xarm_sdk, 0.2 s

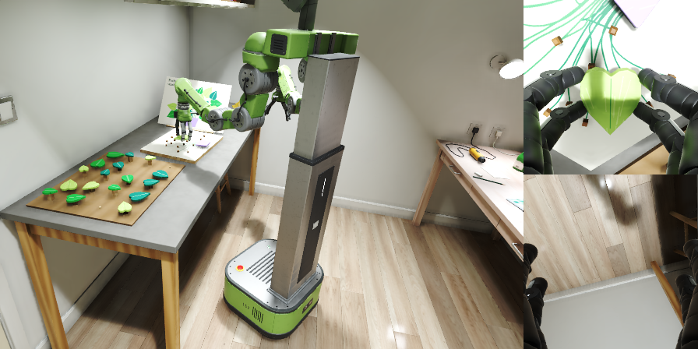R 410 -430 135, 0 0 -100, 97 24 0, 126, tips 18 -74 147, 18 74 147, -18 74 147, -18 -74 147. L 578 148 78, -1 1 -100, -93 36 1, 47, tips 18 32 146, 18 -31 147, -18 -30 146, -18 30 146. Base. Camera -693 1171 714, 53 -72 -45, -77 -63 10
right.set_servo_cartesian([409.7, -430.3, 134.5, 179.9, -0.2, 103.7])
right.set_gripper_position(850)
right.move_thumb(18.4, -73.8, 146.7)
right.move_index(18.4, 73.7, 146.7)
right.move_middle(-18.4, 73.7, 146.7)
right.move_ring(-18.4, -73.7, 146.7)
left.set_servo_cartesian([578.3, 147.9, 78.4, 179.5, 0.2, -110.9])
left.set_gripper_position(317)
left.move_thumb(18.5, 31.6, 145.9)
left.move_index(18.4, -31.5, 146.5)
left.move_middle(-18.4, -30.4, 146.3)
left.move_ring(-18.4, 30.3, 146.3)
base.move(0.0, 0.0, 0.0)

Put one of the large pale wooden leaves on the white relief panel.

right.set_servo_cartesian([409.7, -430.3, 134.5, 179.9, -0.3, 103.7])
left.set_servo_cartesian([593.2, 128.6, 64.6, 180.2, 0.2, -112.4])
left.set_gripper_position(217)
left.move_thumb(18.4, 29.3, 145.4)
left.move_index(18.4, -27.6, 145.8)
left.move_middle(-18.4, -27.5, 145.7)
left.move_ring(-18.4, 27.0, 145.6)
base.move(-0.1, 0.0, 0.0)
